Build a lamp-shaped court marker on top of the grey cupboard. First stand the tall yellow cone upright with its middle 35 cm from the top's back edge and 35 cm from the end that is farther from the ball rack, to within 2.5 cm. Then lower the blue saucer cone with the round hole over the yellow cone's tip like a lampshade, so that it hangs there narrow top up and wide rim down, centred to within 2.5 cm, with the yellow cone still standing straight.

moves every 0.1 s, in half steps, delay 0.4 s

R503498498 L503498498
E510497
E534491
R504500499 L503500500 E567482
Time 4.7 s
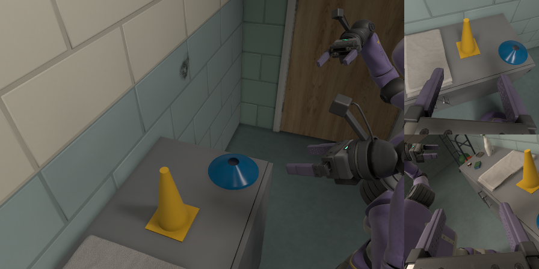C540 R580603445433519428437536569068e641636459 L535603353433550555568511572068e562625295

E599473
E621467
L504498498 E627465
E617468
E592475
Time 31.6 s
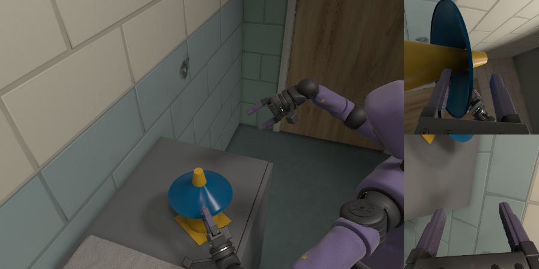C540 R529651448416554491447416494068e616657456 L488680384461453579513412454048e533662318

L517466436
L512474451
L507484472
L505492490
hold
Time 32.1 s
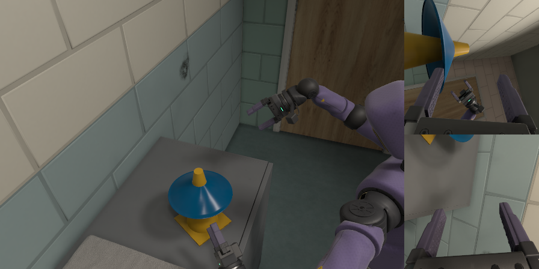C540 R529651447416554491447416494068e616657456 L493677368460453579514412454068e542659309

hold
hold
hold
hold
hold
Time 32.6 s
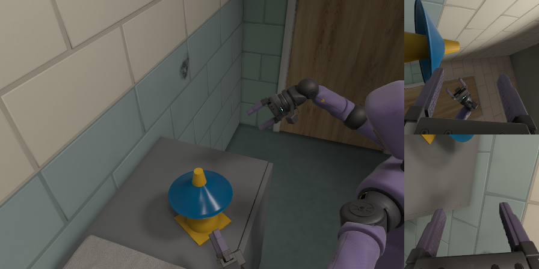C540 R529651448416554491447416494068e616657456 L494674363461453579514412454068e547656305

hold
hold
hold
hold
hold
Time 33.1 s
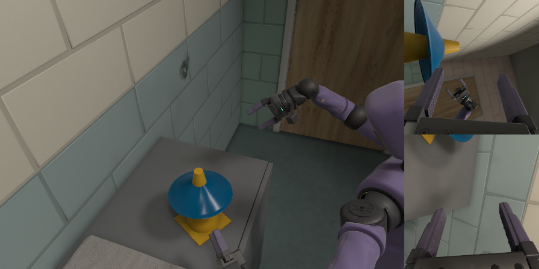C540 R529651448416554491447416494068e616657456 L494674363461453579514412454068e547656305

done
